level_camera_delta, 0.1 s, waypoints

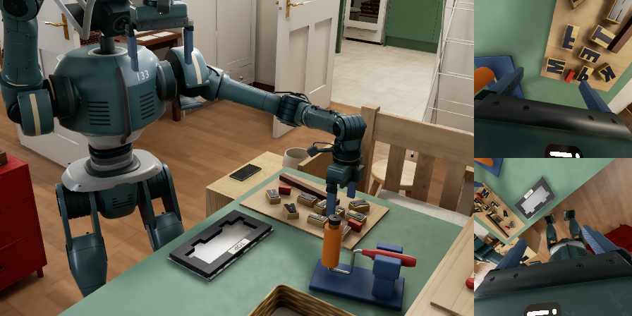R -158 298 1069, 0 100 0, -88 0 -47, 110. L 273 675 1112, 1 100 -1, 58 0 81, 110. Base. Camera 1627, 0 44 90, 100 -1 0

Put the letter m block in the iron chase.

R500500500 L501503501500498500500 B500500500
